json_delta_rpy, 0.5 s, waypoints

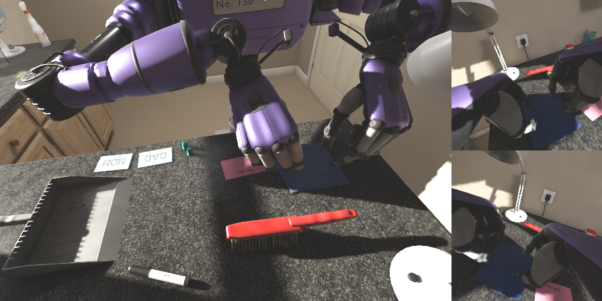R 672 4 966, -3 37 -93, 100 -1 -3, 22, tips 26 48 218, 32 115 219, 6 77 131, -17 70 116, -38 68 104. L 673 131 967, -3 -38 -93, -100 0 3, 22, tips 27 -47 218, 34 -116 220, 6 -76 130, -17 -70 116, -37 -68 105. Camera 1068 -201 1423, -71 5 -70, 14 99 -7

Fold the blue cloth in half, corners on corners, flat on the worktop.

{"right": {"position": {"x": -0.3, "y": 1.8, "z": -9.1}, "rotation": {"roll": 0.0, "pitch": -0.5, "yaw": 0.0}, "thumb": {"thumb_x": 0.4, "thumb_y": 0.3, "thumb_z": 0.4}, "index": {"index_x": 1.1, "index_y": 0.8, "index_z": 0.0}, "middle": {"middle_x": -3.0, "middle_y": -0.9, "middle_z": -0.6}, "ring": {"ring_x": -0.1, "ring_y": 0.0, "ring_z": 0.1}, "little": {"little_x": 1.2, "little_y": -0.2, "little_z": -0.7}}, "left": {"position": {"x": -0.4, "y": -0.6, "z": -10.3}, "rotation": {"roll": 0.0, "pitch": -0.4, "yaw": 0.0}, "thumb": {"thumb_x": 0.4, "thumb_y": -0.2, "thumb_z": -0.2}, "index": {"index_x": 1.1, "index_y": 0.0, "index_z": 0.0}, "middle": {"middle_x": -2.5, "middle_y": -0.1, "middle_z": -0.6}, "ring": {"ring_x": -0.1, "ring_y": 0.0, "ring_z": 0.0}}}
